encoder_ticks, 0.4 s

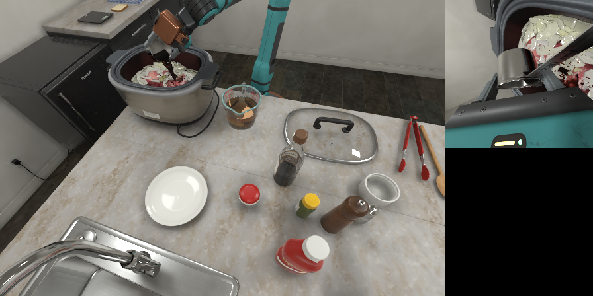R joints 20 -19 108 -45 63 -36, 483 -302 233, 24 -76 -61, -35 52 -78, 78. Camera 1069 170 611, -53 -23 -82, -32 94 -6
2274,1826,3271,1531,2759,1633,78

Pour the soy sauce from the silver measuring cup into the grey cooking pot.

2204,1829,3300,1318,2804,1664,70
